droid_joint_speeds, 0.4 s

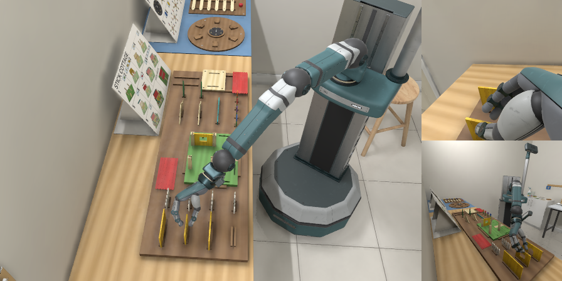R joints 12 76 46 0 63, 907 -140 102, 64 41 -65, 54 -84 0, 16, tips 15 31 124, 21 62 125, 4 62 125. Torso joints 629. Base. Camera 1370 293 1258, -52 -38 -76, -60 80 1

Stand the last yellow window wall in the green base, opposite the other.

[0.00, 0.07, -0.05, -0.02, 0.00, 0.83, 0.000, 0.000, 0.000, 0.000, 0.000, 0.000, 0.000, 0.000, 0.000, 0.000, 0.000, 0.000, 0.000]
